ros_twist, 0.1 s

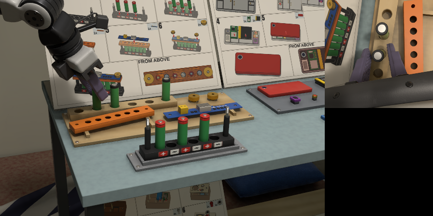R 668 154 62, 48 7 -87, 14 -99 0, 29. Base. Camera 297 -695 438, 49 77 -41, 85 -53 1

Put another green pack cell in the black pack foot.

twist: {linear: {x: 0.000, y: 0.000, z: 0.000}, angular: {x: 0.00, y: 0.00, z: 0.00}}
gripper: {position: 0.000}
cmd_vel: {linear: {x: 0.000, y: 0.000}, angular: {z: 0.00}}
